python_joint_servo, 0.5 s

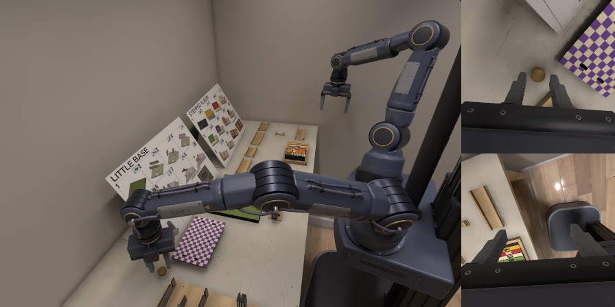R joints 23 -6 -6 107 -19 70 68, 295 -422 175, 0 0 -100, -100 3 0, 98. L joints 31 54 6 38 -23 79 -74, 574 533 38, 0 0 -100, -75 -66 0, 36. Torso joints 454. Camera 157 793 667, 44 -72 -53, -87 -48 -7
right.servo_j([0.406, -0.110, -0.104, 1.874, -0.336, 1.219, 1.179])
right.gripper.move(0.098)
left.servo_j([0.540, 0.951, 0.102, 0.656, -0.399, 1.379, -1.288])
left.gripper.move(0.036)
torso.move(0.454)

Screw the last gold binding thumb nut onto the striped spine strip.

right.gripper.move(0.099)
left.servo_j([0.551, 0.968, 0.099, 0.679, -0.399, 1.338, -1.286])
